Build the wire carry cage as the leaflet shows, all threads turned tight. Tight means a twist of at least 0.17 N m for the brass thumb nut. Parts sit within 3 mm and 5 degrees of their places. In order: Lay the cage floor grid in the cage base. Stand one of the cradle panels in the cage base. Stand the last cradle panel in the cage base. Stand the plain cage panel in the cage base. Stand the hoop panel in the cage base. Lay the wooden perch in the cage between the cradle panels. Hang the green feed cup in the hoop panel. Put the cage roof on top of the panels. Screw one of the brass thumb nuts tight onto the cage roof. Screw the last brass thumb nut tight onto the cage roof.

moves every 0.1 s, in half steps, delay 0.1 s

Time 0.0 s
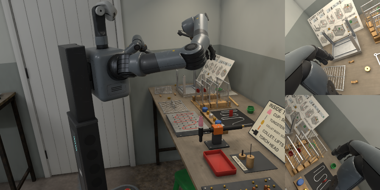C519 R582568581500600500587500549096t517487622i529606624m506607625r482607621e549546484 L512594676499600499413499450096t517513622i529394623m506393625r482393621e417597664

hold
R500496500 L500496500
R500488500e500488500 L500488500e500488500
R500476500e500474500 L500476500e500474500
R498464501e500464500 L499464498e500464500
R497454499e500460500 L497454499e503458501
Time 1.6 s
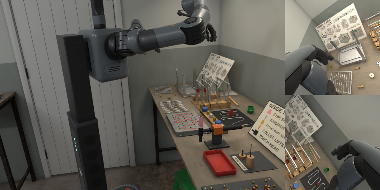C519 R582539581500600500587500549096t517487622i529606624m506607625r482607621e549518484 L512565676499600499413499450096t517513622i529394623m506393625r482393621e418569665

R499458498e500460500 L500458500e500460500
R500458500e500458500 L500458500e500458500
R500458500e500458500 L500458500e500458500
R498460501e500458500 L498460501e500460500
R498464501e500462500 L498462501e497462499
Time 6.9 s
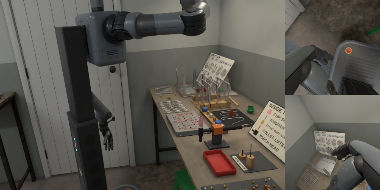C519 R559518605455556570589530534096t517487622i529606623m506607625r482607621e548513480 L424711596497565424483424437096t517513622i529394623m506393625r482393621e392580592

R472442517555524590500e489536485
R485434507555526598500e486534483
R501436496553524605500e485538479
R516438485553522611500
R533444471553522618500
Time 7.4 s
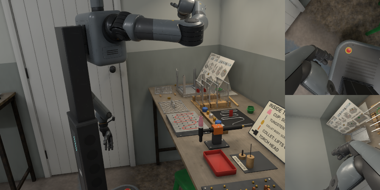C519 R554497610468465588544577546096t517487622i529606623m506607625r482607621e544524474 L425711596497565424483424437096t517513622i529394623m506393625r482393621e391581592

R548454460554520621500
R560468450556516625500
R570486441558514626500
R576506435560514626500e472540477
R578524428563514623500e470536476
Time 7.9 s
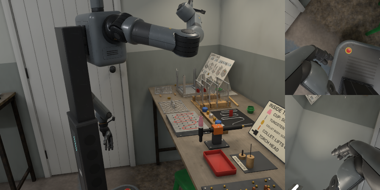C519 R570487598541432561476556579096t517487622i529606623m506607625r482607621e539531468 L425711596497565424483424437096t517513622i529394623m506393625r482393621e391580592

R576540422567516622500e467534475
R573558417571518620500e467528475
R569574412576524617500e465530473
R564586403579530614500e463526474
R555596393581538611500e460524473
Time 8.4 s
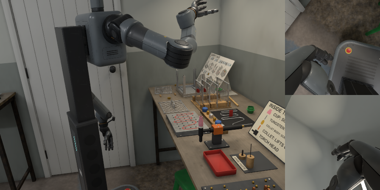C519 R594504572598503518486452587096t517487622i529606623m506607625r482607621e528541459 L424711596497565424483424437096t517513622i529394623m506393625r482393621e392580592

R542604386574546605500e461522474
R526602387560550592500e462520478
R510592398541546579500e465518482
R497580411527538567500e471514486
R487568424516530558500e476512489
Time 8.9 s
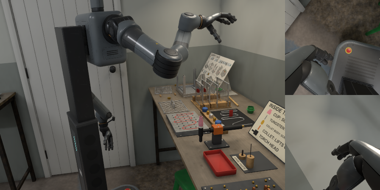C519 R601533542567575505568437538096t517487622i529606623m506607625r482607621e517546453 L424711596497565424483424437096t517513622i529394623m506393625r482393621e392580592

R479558438507522550500e479512492
R471548446502514546500
R467540456498508540500
R465532463499504536500
R465526469497502532500
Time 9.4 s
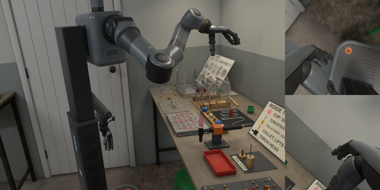C519 R592548527529596501593471523096t517487622i529606623m506607625r482607621e511548451 L425711596497565424483424437096t517513622i529394623m506393625r482393621e392580592

R465524473498500528500
R468518478499498523500
R471514482498496521500
R475510487499496517500
R480508489500498513500
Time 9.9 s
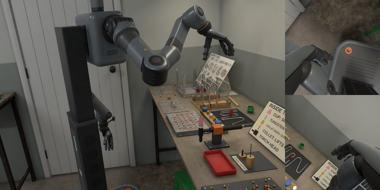C519 R583553521507600500597493524096t517487622i529606623m506607625r482607621e508549449 L425711596497565424483424437096t517513622i529394623m506393625r482393621e392580592

R487506493499500509500
R493502498
R497500499499500503500
hold
hold
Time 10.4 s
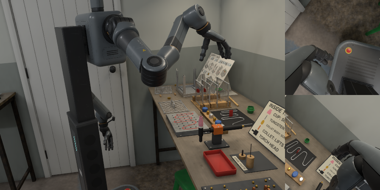C519 R580554519500600500597500525096t517487622i529606623m506607625r482607621e508550449 L425711596497565424483424437096t517513622i529394623m506393625r482393621e392580592

hold
Rr500499500
Rr502480501
Rr504449488
Rr505439458
Rr503460449
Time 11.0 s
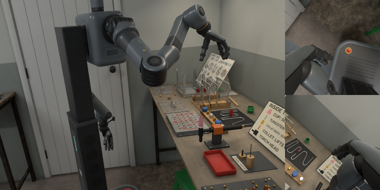C519 R580554519500600500597500525096t517487622i529606623m506607625r486566615e508550449 L425711596497565424483424437096t517513622i529394623m506393625r482393621e392580592

Rr500487463
Rr500498488
Rr500500495
Rr500500497 B499500500
B490500500
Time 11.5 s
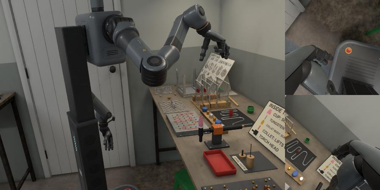C519 R580554519500600500597500525096t517487622i529606623m506607625r487540568e507550449 L424711596497565424483424437096t517513622i529394623m506393625r482393621e391580592

B475500500
B462500500
B458500500
B463500500
B476500500
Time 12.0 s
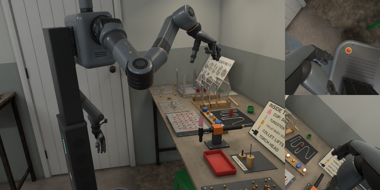C519 R562553509501600500597499525096t517487622i529606623m506607625r487540567e492550440 L408710586497565424483425436096t517513622i529394623m506393625r482393621e376580583

B492500502
B501500509
B502500520
B500500533
R489494497 B500500543
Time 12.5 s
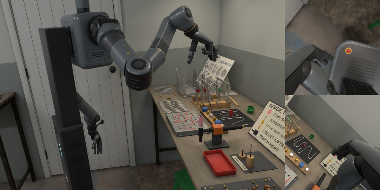C519 R565555517499600500595501530096t517487622i529606623m506607625r487540567e495550443 L405711585501564424487424436096t517513622i529394623m506393625r482393621e372580580

R489494499 B500500552
R499500504500498500500 L498500501 B500500559
B500500566
L501500502 B500500572
B500500576
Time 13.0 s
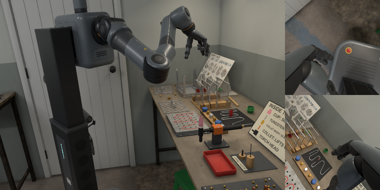C519 R565555551500600500585500552096t517487622i529606623m506607625r487540567e514550463 L394711581518565426502424435096t517513622i529394623m506393625r482393621e363580568

B500500579
B500500580
B500500580
B500500578
B500500574
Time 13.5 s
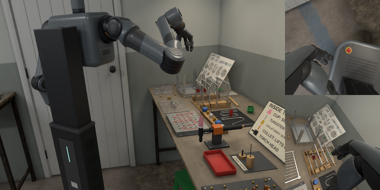C519 R553554593500600500567500575096t517487622i529606623m506607625r487540567e531550495 L381711572539565434521424438096t517513622i529394623m506393625r482393621e356580551

B500500568
B500500561
L500500500 B500500553
B500500544
B500500533
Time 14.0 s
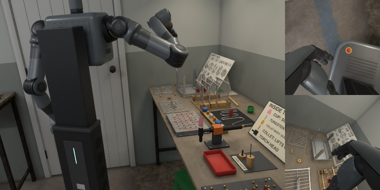C519 R537554621500600500549500587096t517487622i529606623m506607625r487540567e537550521 L374711563553565445534424444096t517513622i529394623m506393625r482393621e354580537

R503500497 B500500523
B500500512
B503500505
B513500507
L501500502 B528501516
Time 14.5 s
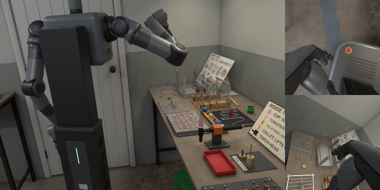C519 R533554628500600500544500590096t517487622i529606623m506607625r487540567e538550529 L373711562555565448536425445096t517513622i529394623m506393625r482393621e354580535

L502500506 B542501526
B551502531
B557502533
B559502534
B557502532
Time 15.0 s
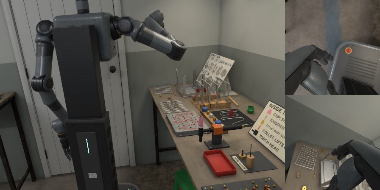C519 R526555670500600500533500594096t517487622i529606623m506607625r487540567e542550570 L374711585561565454543424450096t517513622i529394623m506393625r482393621e359580555

L499500496 B551502530
R499498496 B542501524
B529501515
B514500507
hold
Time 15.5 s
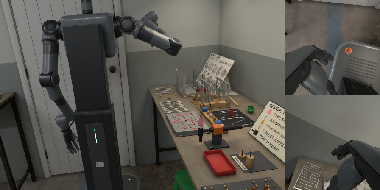C519 R518555699500600499526501597096t517487622i529606623m506607625r487540567e542550599 L374711601565564459546424454096t517513622i529394623m506393625r482393621e361580570

R501494483
hold
hold
hold
R500502506
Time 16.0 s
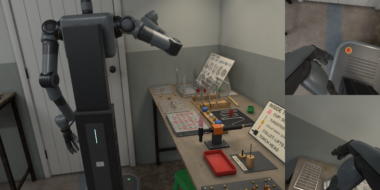C519 R518554696500600500526500597096t517487622i529606623m506607625r487540567e542550599 L374711600564565459546424454096t517513622i529394623m506393625r482393621e361580570

hold
hold
R503500501500508500500t500504501i500497501m500496500
R506506513500518500500t500509502i499491501m500491500
R508528520500526500500t500510501i499489501m500488500
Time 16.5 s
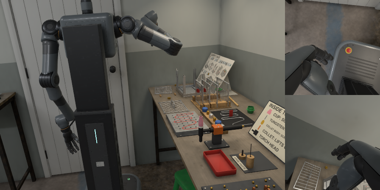C519 R519555697500600500532500595094t517491623i529601625m506603625r487540567e542549600 L374711600565565459546424454096t517513622i529394623m506393625r482393621e361580570

R512548524500532500500t500512501i499488500m500488500
R513560521500534500500t500512500i499489500m500488500
R512564519500536500500t500511500i499489500m500488500
R512566519499536498500t500511500i499489500m500488500
R511566522499534498500t500512500i499489500m500488500
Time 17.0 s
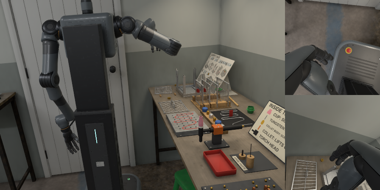C519 R522570703500600499560500580057t517509624i527582625m506583625r487540567e541551604 L374711600564565459546424454096t517513622i529394623m506393625r482393621e361580570

R512568524502534499500t500510500i499489500m500488500
R511568522502534499500t500509500i499495500m500495500
R510566520500536500500t500502500i500496500m500496500e482522529
R510566520500536500500t500503500
R511566522500534500500i500497499r500500499
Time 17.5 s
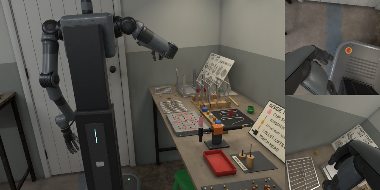C519 R525589709500600500583500555035t517520624i526572625m506572625r487540567e536558611 L374711600564565459546424454096t517513622i529394623m506393625r482393621e361580570

R511566522500534500500t500508499i500495499m500496499r500500498
R511566522499534498500t500501500i500499500m500499500r500500499
R513566521501534497500i500501501m500501500r500500501
R513566521502536499500r500500501
R511566522500536500500i500501500e466518540
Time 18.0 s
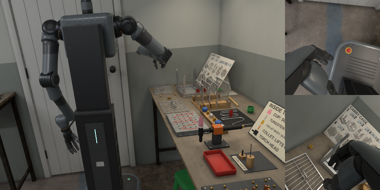C519 R529605714500600500596500529031t517523624i526570625m506571624r487540566e529564619 L374711600564565459546424454096t517513622i529394623m506393625r482393621e361580570

R511566522500534500500
R513566521502534499500
R511568522502534499500
R511568522499534498500
R511568522499534498500
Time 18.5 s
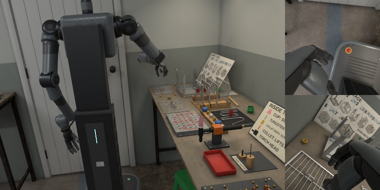C519 R533626721500600500600500492032t517522624i526571625m506571624r487540567e516569633 L374711600564565459546424454096t517513622i529394623m506393625r482393621e361580570

R511568522502532499500
R509560514500524500500
R507548508500516500500
R505526503
R502508499
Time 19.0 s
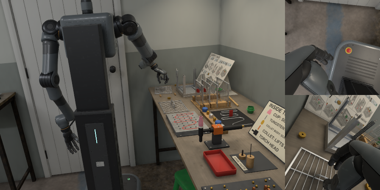C519 R534640724500600500596500473032t517522624i526571625m506571624r487540567e505568644 L374711600565565459546424454096t517513622i529394623m506393625r482393621e361580570

hold
hold
hold
hold
R500522500500502500500t500506500i500495500m500495500
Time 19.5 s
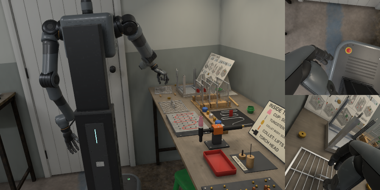C519 R535640724500600500596500473032t517522624i526571625m506571624r487540567e506568644 L374711600565565459546424454096t517513622i529394623m506393625r482393621e361580570

R502544499
R500546500t500506500i500495500m500495500
R501534502t500505500i500495500m500495500
R500520500t500505500i500495500m500495500
Rt500505500i499495500m500495500
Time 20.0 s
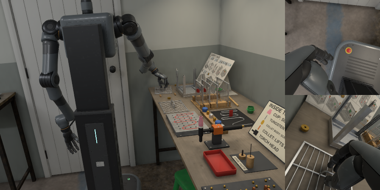C519 R535650724500600500596500472015t517531624i525563625m506563625r487540567e500568648 L374711600565565459546424454096t517513622i529394623m506393625r482393621e361580570

Rt500505500i499495500m500495500
Rt500505500i499494500m500495500
Rt500505500i499494500m500495500
Rt500505500i499494500m500495500
Rt500506500i500495500m500495500
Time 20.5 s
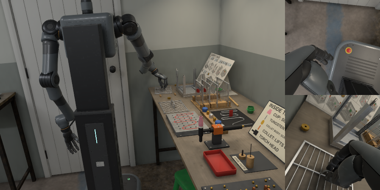C519 R535650724500600500596500472001t517538624i524554625m506556625r487540567e500568648 L374711600565565459546424454096t517513622i529394623m506393625r482393621e361580570

Rt500505498i500497499m500498499
Rt501512495i500495497m500495496r500500498
Rt502519492i499492496m500491495r500500497
Rt503519492i499491496m500491495r500500497
Ri499490496r500500497
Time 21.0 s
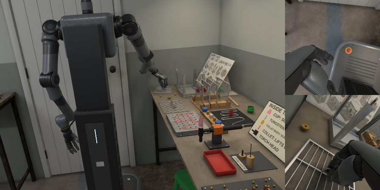C519 R535650724500600500596500472000t517545622i524551624m506552623r487540564e500568648 L374711600564565459546424454096t517513622i529394623m506393625r482393621e361580570

Rt502513495m500494497r500500497
Rr500500497
Rt502514494i499493497r500500497
Rm500493497
Ri499492497r500501497
